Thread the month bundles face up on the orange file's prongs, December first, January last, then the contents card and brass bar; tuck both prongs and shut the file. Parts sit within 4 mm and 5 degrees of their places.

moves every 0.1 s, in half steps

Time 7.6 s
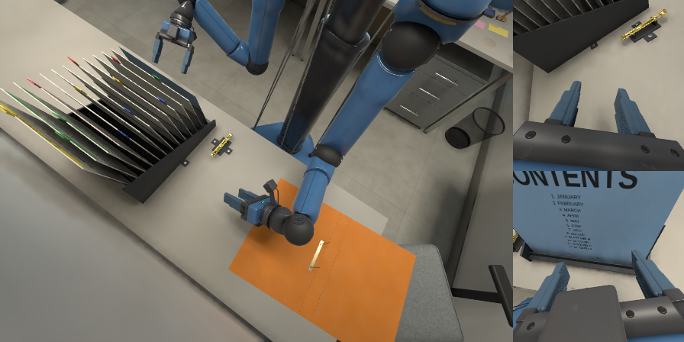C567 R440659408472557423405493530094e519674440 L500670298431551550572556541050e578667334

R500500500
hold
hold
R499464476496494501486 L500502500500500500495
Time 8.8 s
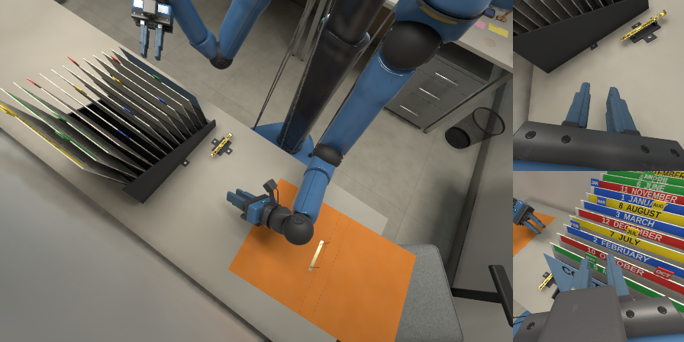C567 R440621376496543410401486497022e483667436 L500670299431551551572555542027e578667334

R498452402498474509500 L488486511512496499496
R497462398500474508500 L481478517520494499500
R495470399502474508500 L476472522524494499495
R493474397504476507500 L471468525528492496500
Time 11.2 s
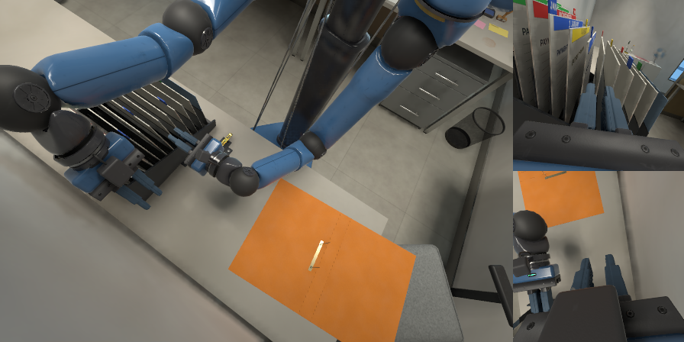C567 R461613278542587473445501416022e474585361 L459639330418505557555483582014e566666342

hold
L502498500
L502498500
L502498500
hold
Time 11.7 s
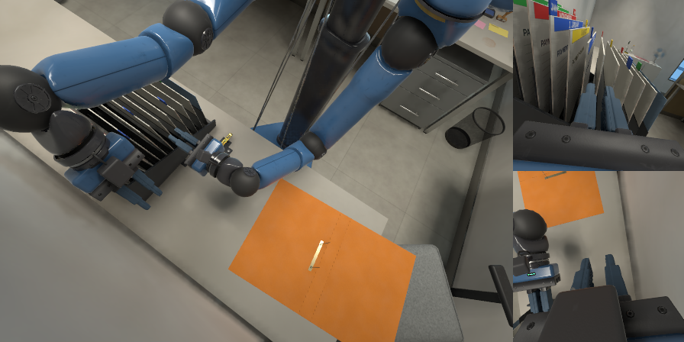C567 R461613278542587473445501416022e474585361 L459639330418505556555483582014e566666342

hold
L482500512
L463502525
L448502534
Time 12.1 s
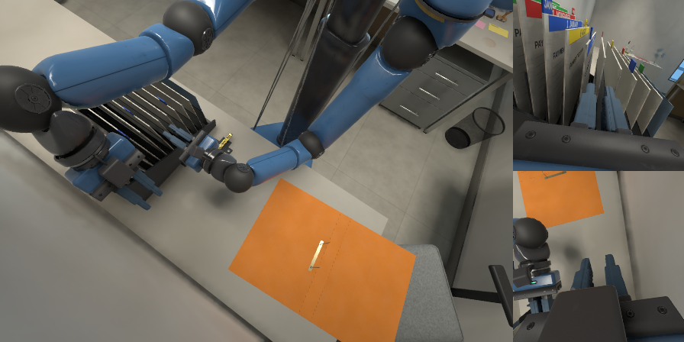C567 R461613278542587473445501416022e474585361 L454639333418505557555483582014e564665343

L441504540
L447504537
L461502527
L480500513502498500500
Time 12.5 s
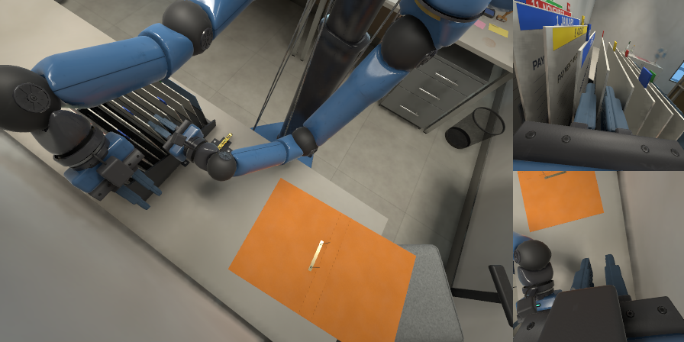C567 R461613278542587473445501416022e474585361 L443640341418505557555483582014e558663344

L495498503
L502500500500500500500
L502500500500500500487
hold
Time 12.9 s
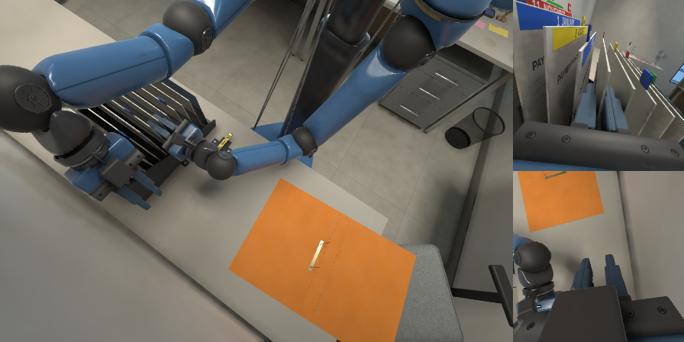C567 R461613278542587473445501416022e474585361 L443640341417505556555482582014e558663344

hold
hold
L500496500
L500480498
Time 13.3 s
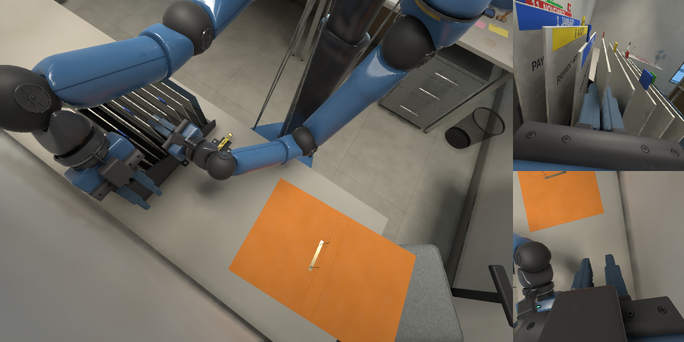C567 R461613278542587473445501416022e474585361 L443640341418505556555482582006e558663344

L497462497
L497444495
L497434497
L500444498
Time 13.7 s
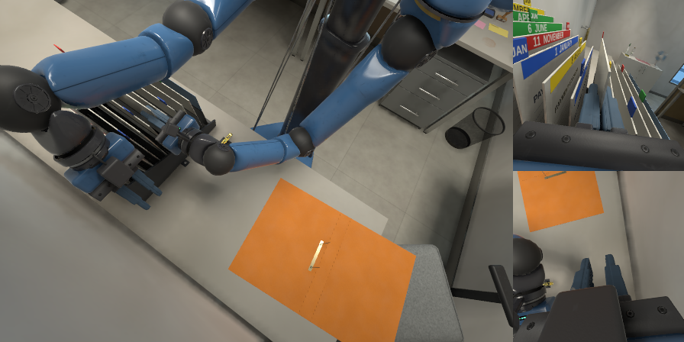C567 R461613278542587473445501416022e474585361 L442628340417506556554482582006e554660342

L500466498
L500484498
L500494500500500502500
hold
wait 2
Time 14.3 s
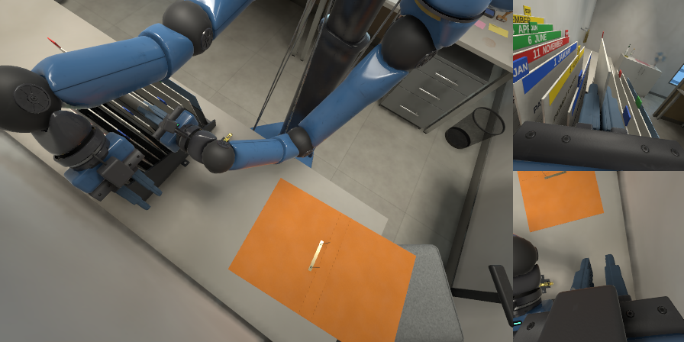C567 R461613278542587473445501416022e474585361 L442625339417505556555482582006e552659341

hold
hold
L500498502
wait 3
L526500486
L552498468
L573498452
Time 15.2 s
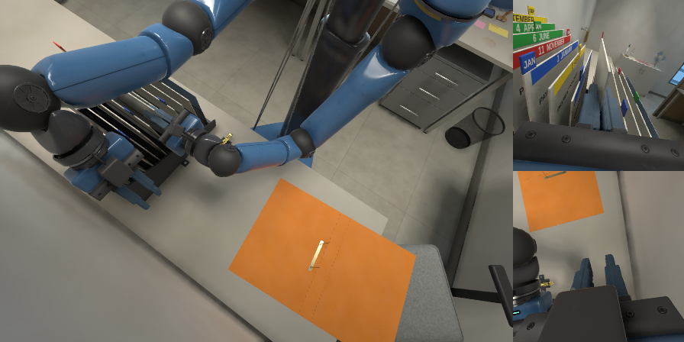C567 R460613278542587473445501416022e474585361 L448625336417505556554482582006e556661340

L586498445
L591498442
L591498442
L591498442
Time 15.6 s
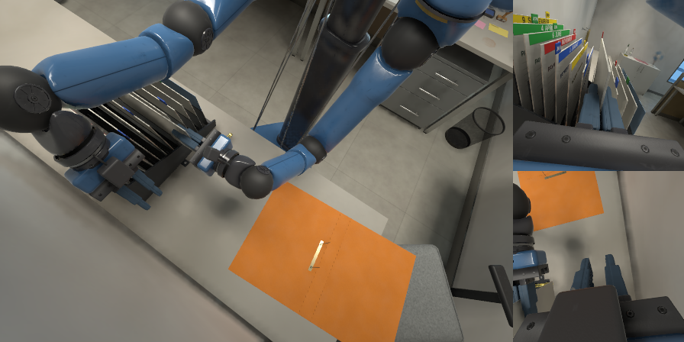C567 R461613278542587473445501416022e474585361 L467625323417505556554483582006e565664336

L592498444
L591498442
L591498442
L591500442
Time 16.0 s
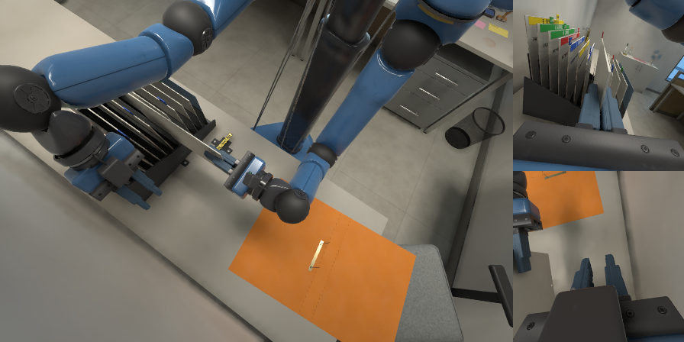C567 R461613278542587473445501416022e474585361 L487625310417505556554483582006e573665332

L591500442
L591498440
L585500440
L552512431496500499500
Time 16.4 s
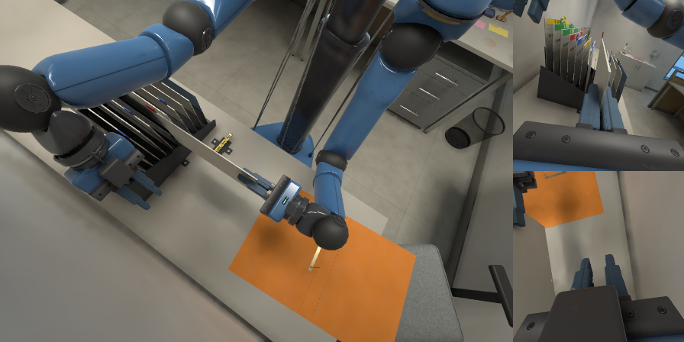C567 R461613278542587473445501416022e474585361 L506625296417505556555483582006e580664326

R502500502 L515524421489500498500
R502504500 L482534412487500497500
R504508499502498500500 L459538409485500495500
R508514498 L445534414485498495500
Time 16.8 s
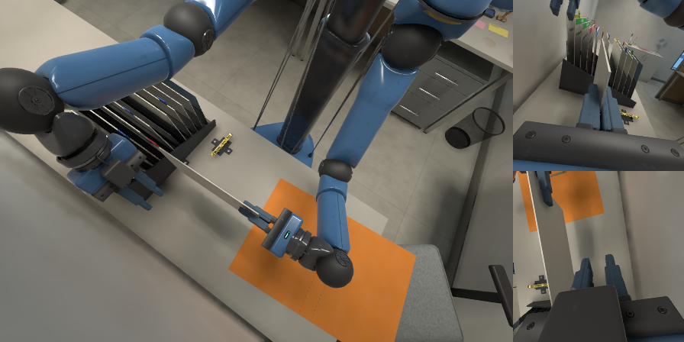C567 R461614278542587474446501416022e474586361 L504632278418513556555489583006e577656314

R512518499 L439528420485498497500
R512528499 L440514434488498501500
R510530500502498500500 L447500449490498502500
R508520500 L467496471
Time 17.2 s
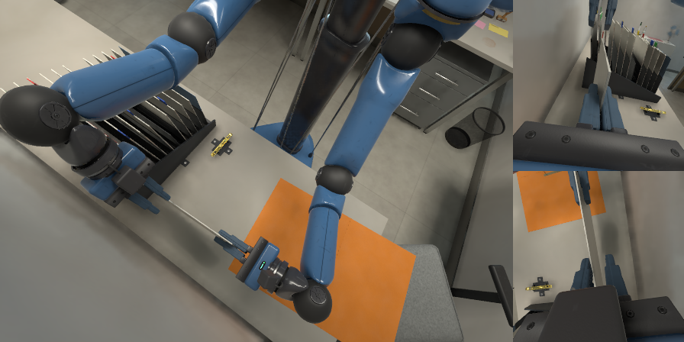C567 R464620278543587475446502416022e475590360 L491636263418518554554497584006e570644303

hold
hold
hold
hold
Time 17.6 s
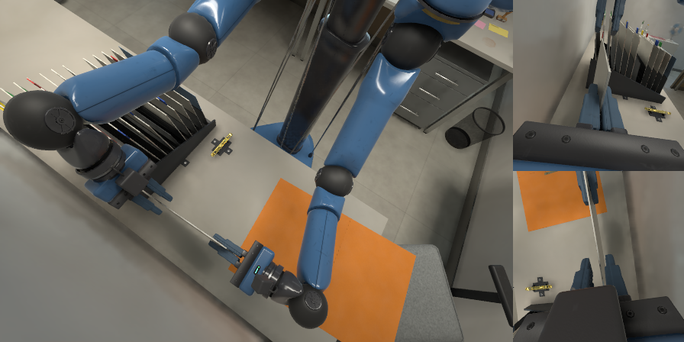C567 R464621278543587476447502415022e476591360 L490635262417519553554497584006e569643302

hold
R507516496
R517534494
R524548490
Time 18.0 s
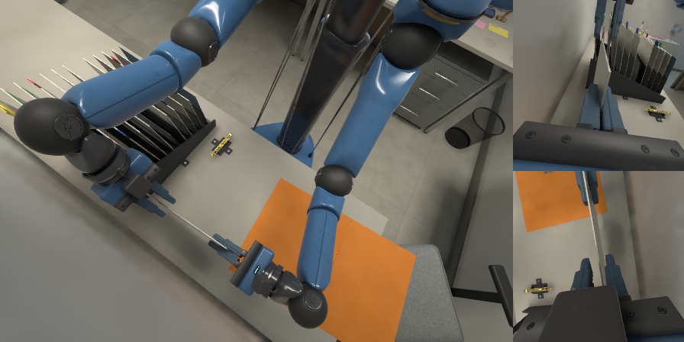C567 R466625277543587476447503415022e477594360 L490636262417519553554497584006e569643302

R527554485
R524546486
R517532492
R508516498
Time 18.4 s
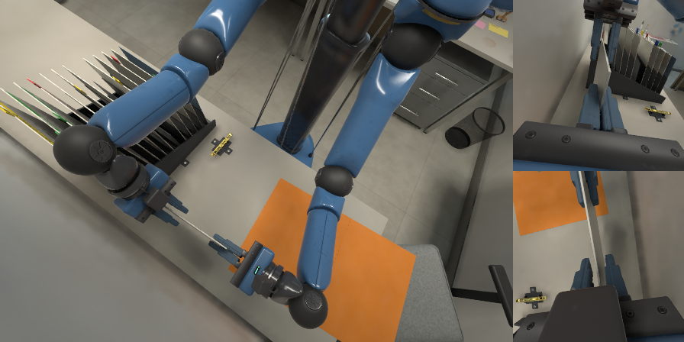C567 R471635274543587476447503415022e480598359 L490636262417518553554497584006e569643302

hold
R500498500
R500498500500502500478
hold
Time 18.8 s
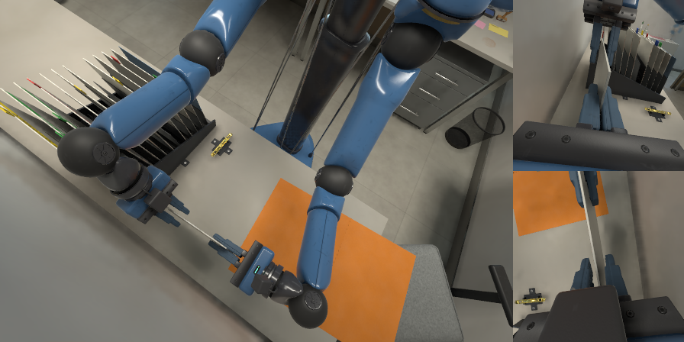C567 R471635274543587475446502416022e480599359 L490635262417519553554497584006e569643302

R500500502500500500500
hold
hold
hold
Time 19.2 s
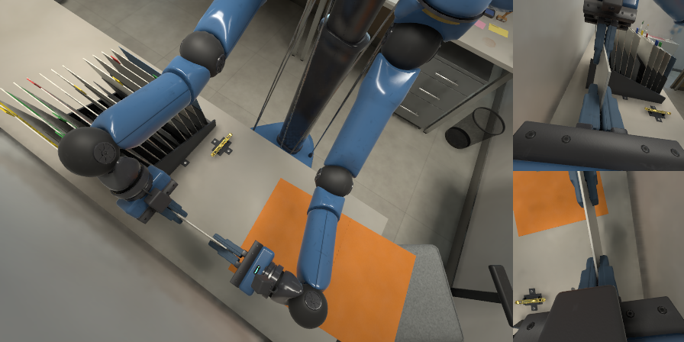C567 R471635274543587475446502416006e480599359 L490636262417518553554497584006e569643302

L500498500500500500514
hold
hold
hold
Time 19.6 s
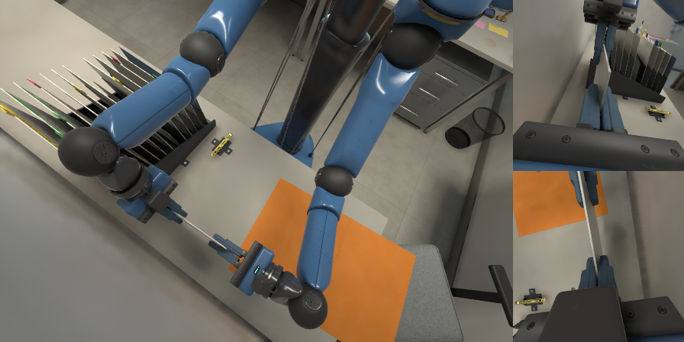C567 R471635274543587475446503416006e480600359 L490635262418519553554497584006e569643302

hold
hold
L504498499
R500494500 L519496492
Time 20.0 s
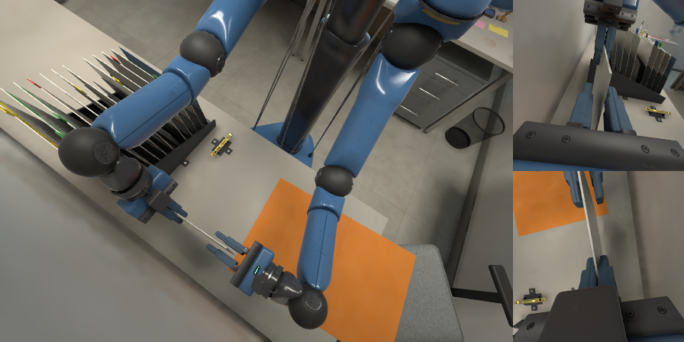C567 R471635274543587475446503416006e480600359 L490635262417519553554497584020e569643302

R500492500 L536492479
R500486502 L556486467
R500480502 L569484460
R509482504503508495500 L570490464499496496500
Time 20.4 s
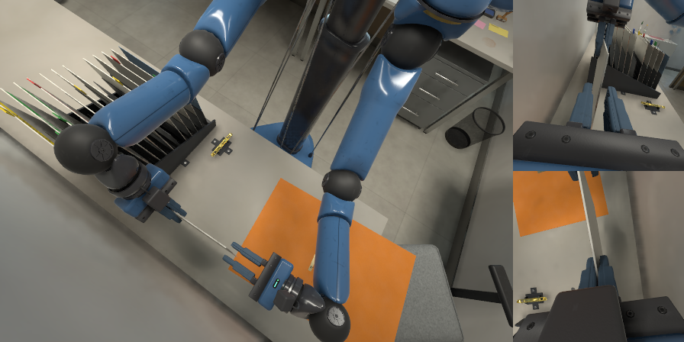C567 R471633274543587475446503416006e480598359 L501633255417518553554497584020e574640298

R522490507508514490500 L564500473498492492500
R535500510511520485500 L556508483496488491500
R542506513512524481500 L551514490495486489497
R548512514512526479500 L546520496497484486500
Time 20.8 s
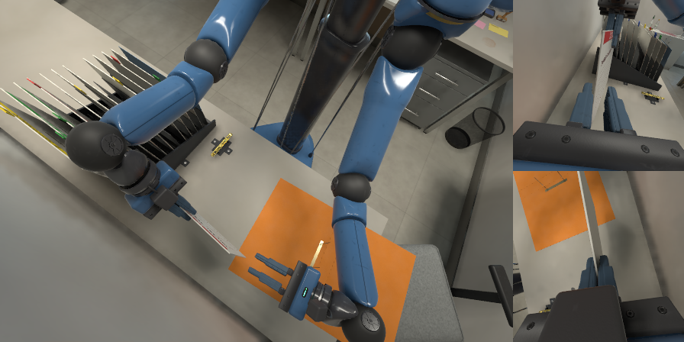C567 R478633276548584475435515425006e481606360 L514634250415525545546496589020e581643298

R552514513511528477500 L545524498496482484500
R556516512511528477500 L543526500494482485500
R556518512513526476500 L540528503494482483500
R556520510513526475500 L540530505496480482496
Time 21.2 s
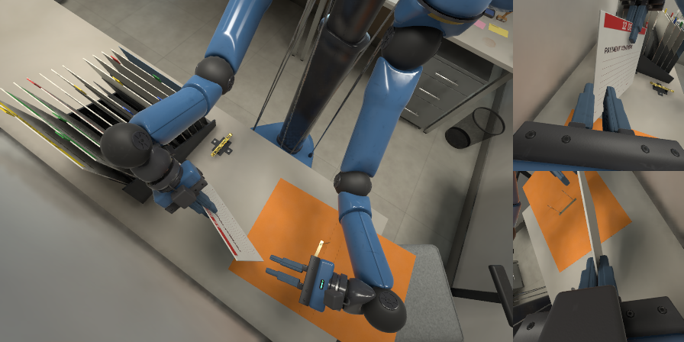C567 R489636278556577471425533442006e486620364 L523640249413538532532495594017e586649304

R555522508511526475500 L540530505496480482500
R553522508511526475500 L541532507494480483500
R549522509510526473500 L541532507494480483500
R545522508508524472500 L543532507494478483500
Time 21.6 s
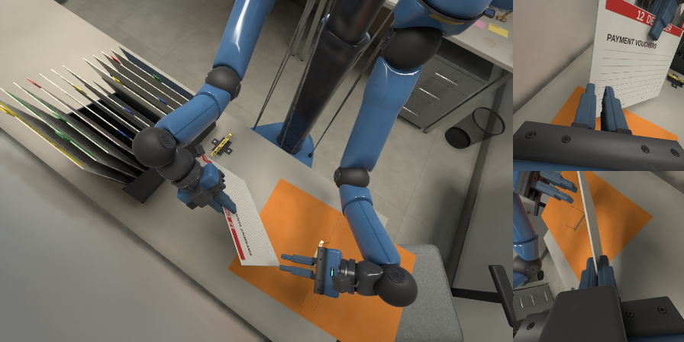C567 R501641279564568464424551461006e490633369 L532648251415550516516496599013e590656311

R541522507506524472500 L544532504494478483500
R536522506506524472500 L544532504494480483500
R534524505506524472500 L546532506494480483500
R531522503505524470500 L548532505494480485500
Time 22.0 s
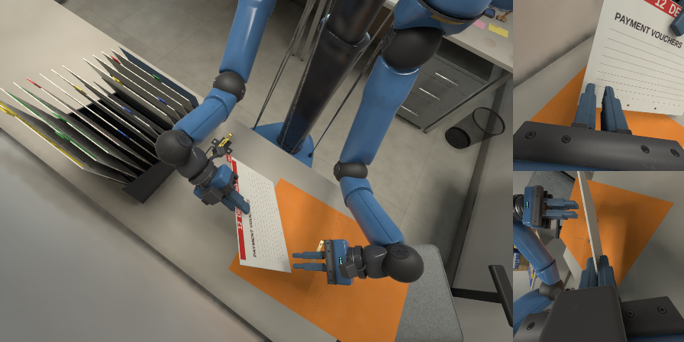C567 R509647280570555454431569478006e495644377 L542655251421561500500500600013e593661319

R530522503505524470500 L550532503496480484500
R528522504504524472500 L552530502496480482500
R526522504504524472500 L552528502494478481500
R525520502503524470500 L552528504496478481500
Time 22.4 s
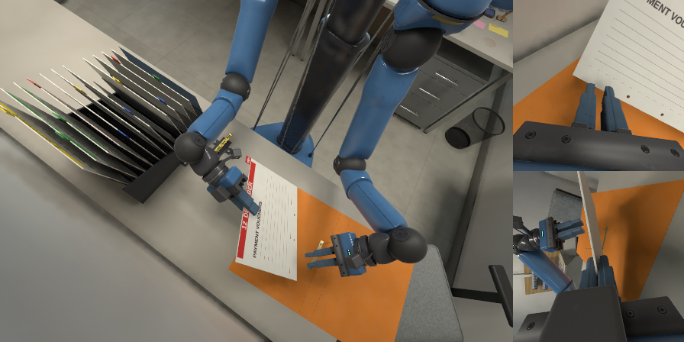C567 R516652281570541442445583492006e499654386 L554662252430570485484505599013e595665326

R525520502503524470500 L554526504496480482500
R525520500505522470500 L554524502496482482500
R525520500505522470500 L554524502496482482500
R522520499504522472500 L552524502496482482500
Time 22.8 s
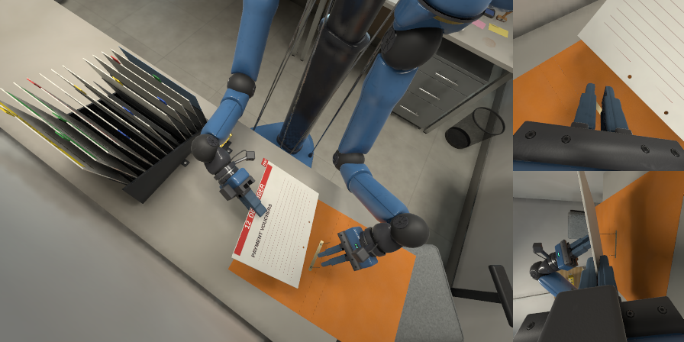C567 R521657281567528431465593503006e505661395 L566667252443578473470511595013e597668333

R524520499504520472500 L549520501496482482500
R524520497502518475500 L546518502496484484500
R523522495501514479500 L542516503497486486500
R523524493498508484500 L533512503499488488500
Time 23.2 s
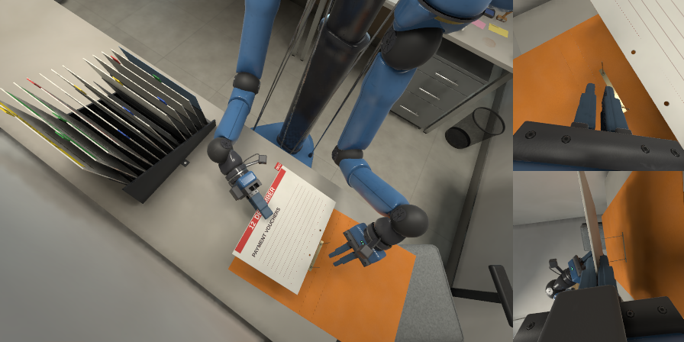C567 R526661280561517423483598509006e509665402 L576672252456583465461518590013e598670338

R522522491496502491500 L525508500500490490500
R513516493497500497500 L515504501
R503504497500500498500 L504502501
hold
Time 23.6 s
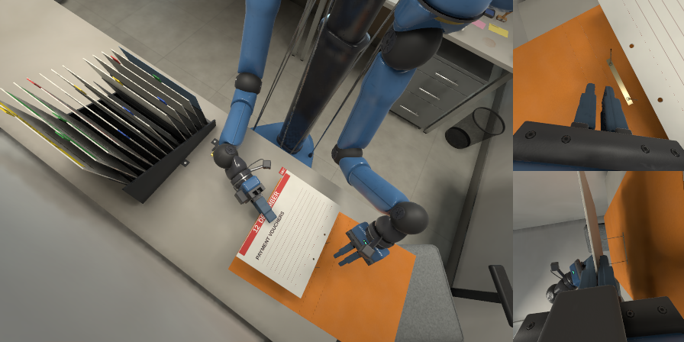C567 R529665278561513422488599507006e510665402 L579673252462584463457520588013e598670339

hold
hold
hold
R502498500
R502496500
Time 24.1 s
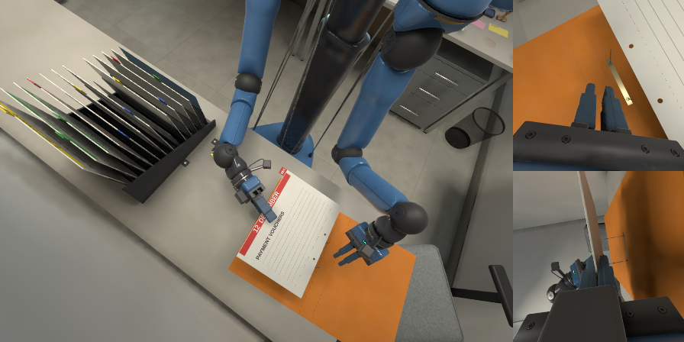C567 R529665278561513422488599507006e510665402 L579673252462585463457520588013e598670339

hold
hold
hold
R515500493498498498500
R527500485497498497500
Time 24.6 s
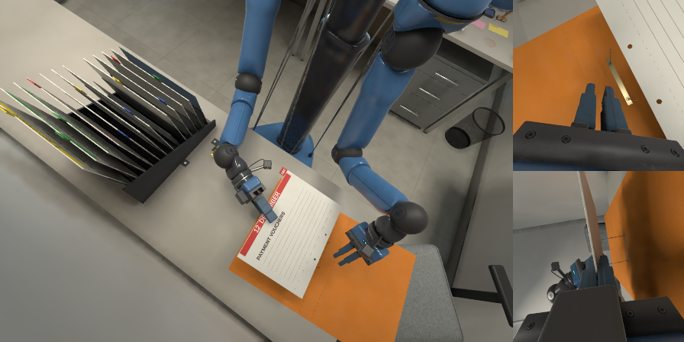C567 R531665277561513422488599507006e510665401 L579673252462585463457520588013e598670339

R526502486
R517504492
R508506498
R502512500
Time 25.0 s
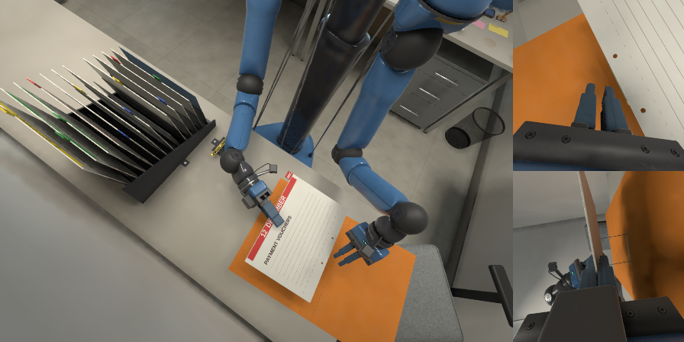C567 R535666275562512422489599506006e512664400 L579673252462585463457520588013e598670339

R500520500500500500500
R500532500502500502500
R500548500504500507500
R502560500505500511500
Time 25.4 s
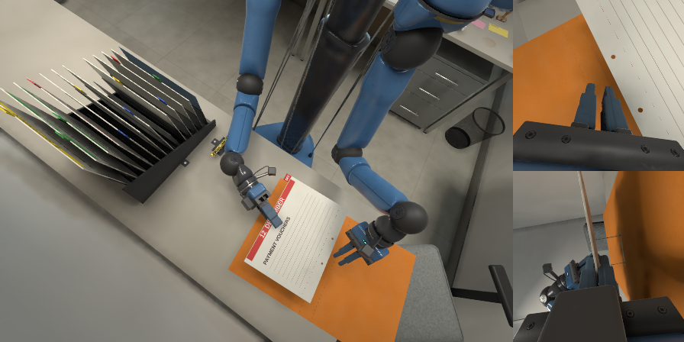C567 R535671275562510422490599505008e512664400 L579673252462584463457520588013e598670339

R502562500507498513500
R504554499509498514500
R502536500
hold
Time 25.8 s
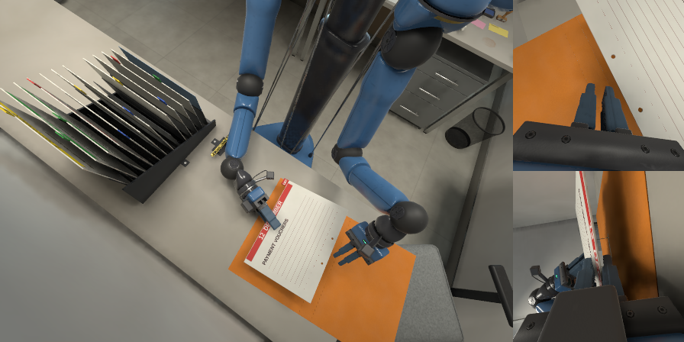C567 R535679275562511422489599506016e512664399 L579673252462584463457520588013e598670339

hold
hold
R500494502507500511500 L499500496
R500474502506502509500 L499500494
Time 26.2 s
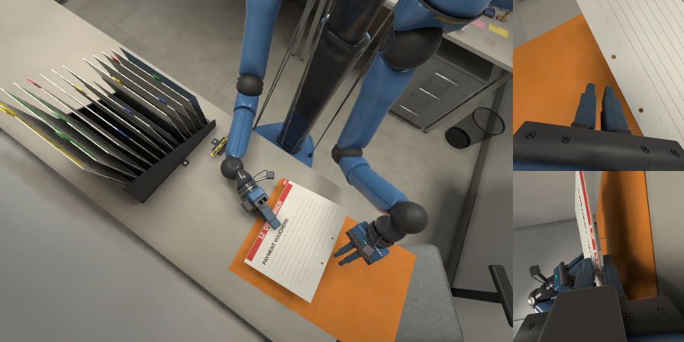C567 R535678275562512422488599506015e512664399 L579673252462584463457520588013e598670339

R500460502503502505500 L499500494
R502456502501500504500 L499500494
R502458500503498503500 L498498492
R500462498503500503500 L498498490
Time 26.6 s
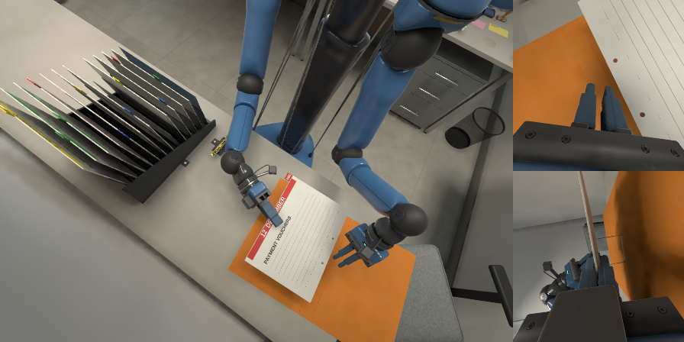C567 R535668276561512422489599506007e512665400 L579673251462584463457520588013e597670338

R489468498 L496500493
R482476500 L497500495498498500500
R471488500
R470500503 L498498500500500500500
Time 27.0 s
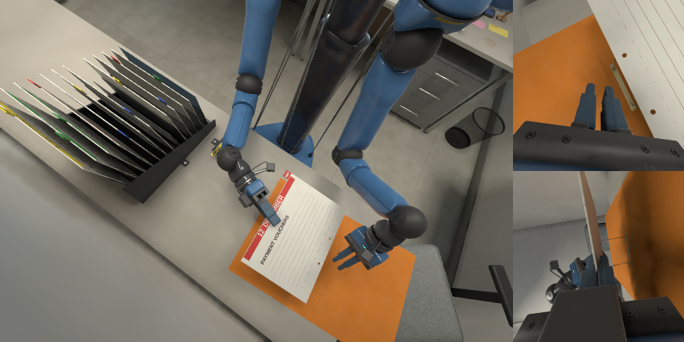C567 R531664275561514422487599507006e511664400 L578673249462584462457520588013e597670337

R480504501
L500500500
R500498500
hold
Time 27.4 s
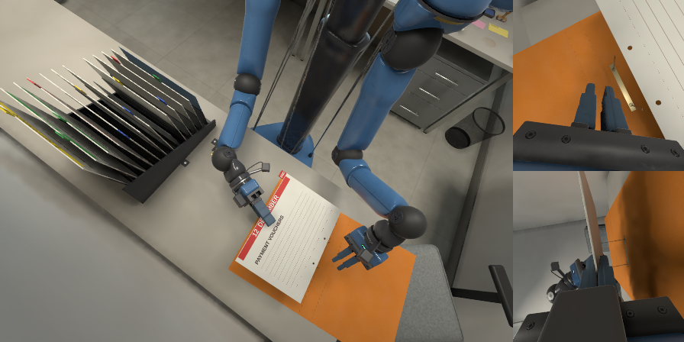C567 R528664275561513422488599507006e510664399 L578673249462584462457520588013e597670337

R502500502498500498500
R511500493497498497500
R521500485
R521500485500498498500
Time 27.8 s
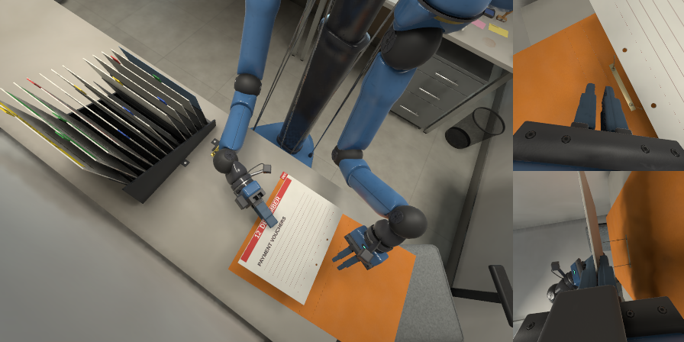C567 R531665274562512422489599506006e510663398 L578673249462584462457520588013e597670337

R514504491
R507506496
R502512502
R500522502
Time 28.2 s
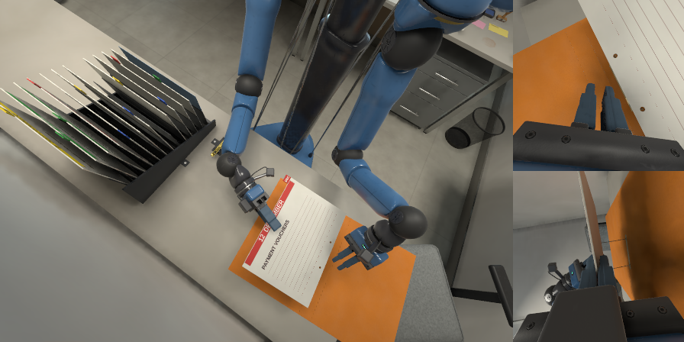C567 R533666272562512422489599506006e510663397 L578673249462584462457520588013e597670337

R500532500500500502500
R502544500503500505500
R502552500503500505500
R502548500503500505500
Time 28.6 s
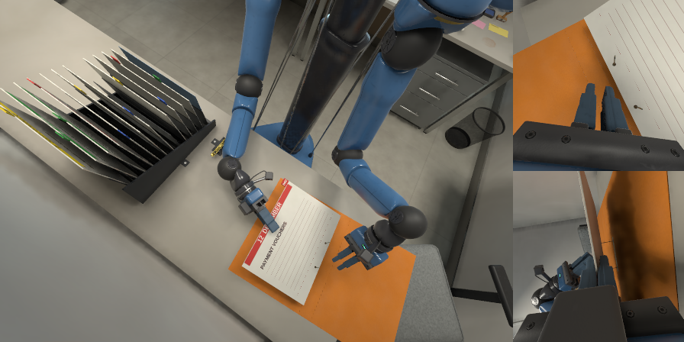C567 R533676272562515423486599508006e511663396 L578673249462584462457520588013e597670337

R502536500
R500518502
R500506502
R500500500500500500500
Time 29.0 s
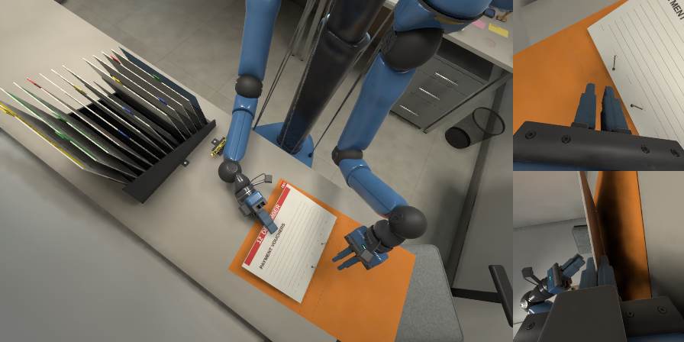C567 R533681272561517423484598509006e511662396 L578673249462584462457520588013e597670337

R500498500
R500498500500500500516
hold
hold
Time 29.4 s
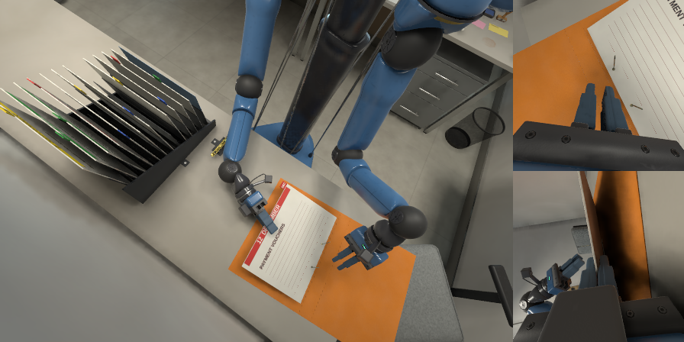C567 R533681272561517423484598509006e511662396 L578673249462584462457520588013e597670337

hold
hold
hold
R500500502500500502500
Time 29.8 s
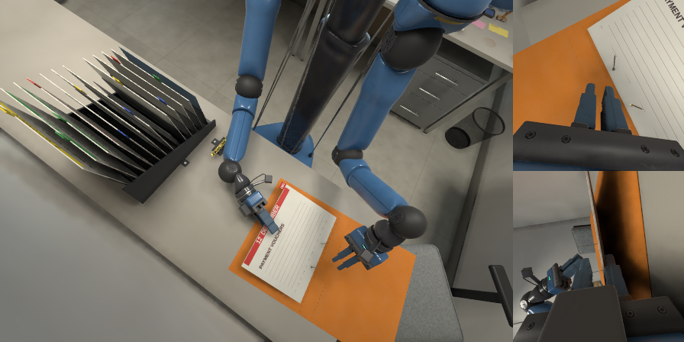C567 R533681272561517423484598509022e511662396 L578673249462584462457520588013e597670337

R498508502507500513500
R497516503514500524500 L498498502
R487514507514500526500 L487496505500504502500
R473506515511500520500 L472492511503506505500
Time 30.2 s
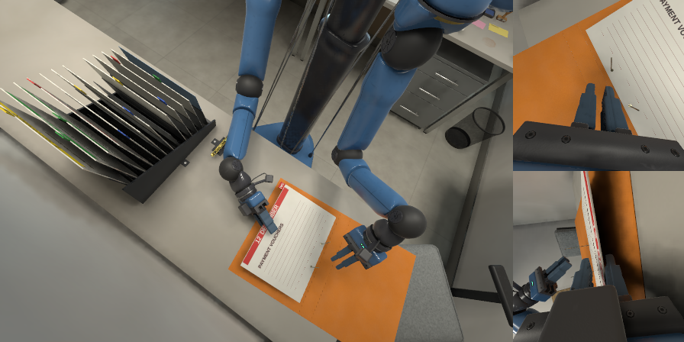C567 R531684273558533425469593517022e511662396 L576672250460584463458519589013e597670337

R444502531507500511500 L457486516505508511500
R420498545503500505500 L445482521505512513500
R419490541500496510500 L434480525506514515500
R433484532500490516500 L428478527506516517500
